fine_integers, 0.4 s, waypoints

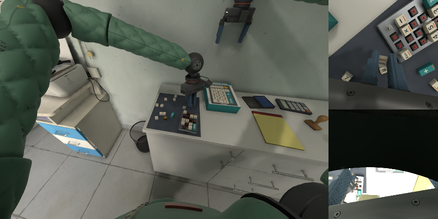R 741 -406 326, 0 0 -100, 0 -100 0, 110. L 575 -210 66, -20 -8 -98, -37 93 0, 15. Camera 143 -14 467, 71 -7 -70, -11 -99 0
74122,-40614,32572,-31403,1,32,11000,57538,-20982,6638,5582,-28792,597,1462

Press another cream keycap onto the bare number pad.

74098,-40636,32584,-31394,0,50,11000,52949,-16878,6523,-3991,-29055,-496,977
